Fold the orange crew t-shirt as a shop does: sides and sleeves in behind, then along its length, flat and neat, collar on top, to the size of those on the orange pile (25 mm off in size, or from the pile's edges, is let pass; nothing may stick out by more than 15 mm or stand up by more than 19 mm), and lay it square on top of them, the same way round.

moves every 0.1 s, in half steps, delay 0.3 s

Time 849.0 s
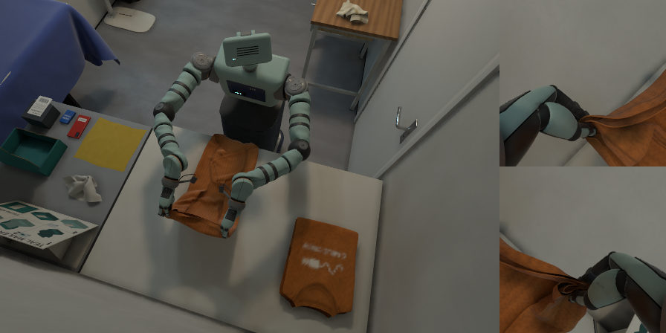C566 R423777318486590459472457415000t513530605i517542605m502542605e411762426 L480777299486590459529544585000t513470606i518458606m506457606e552760381

R507466525505500499500 L507468525504500498500
R505468524504500498500 L505468524505500499500
R503470523504500498500 L505468524505500499500
R504472525505500499500 L504470525
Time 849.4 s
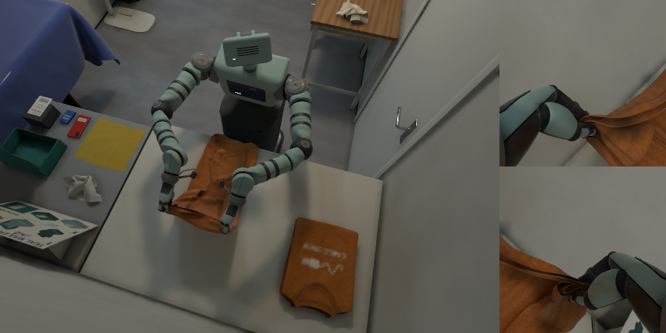C566 R424772322487591461471459413000t513530605i517542605m502542605e409761427 L481772303487591460529542586000t513470606i518458606m506457606e554758381

R506472529 L506474526504500498500
R506474529503500499500 L507474527505500499500
R505474528505500499500 L506474529505500499500
R505474528505500499500 L506474529505500499500
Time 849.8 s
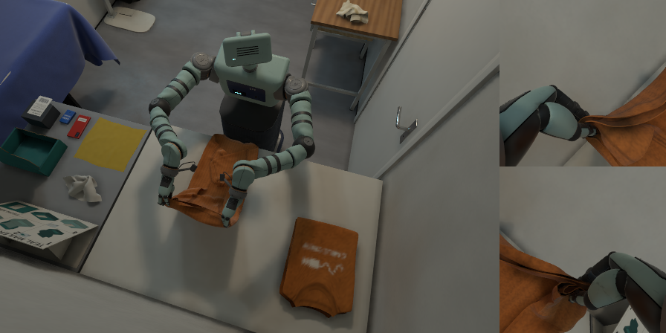C566 R425766327488592464471462412000t513530605i517542605m502542605e407758428 L482766308488592463529539587000t513470606i518458606m506457606e556755382

R506476526504500498500 L507474527
R503484518 L504484516
hold
L501496503
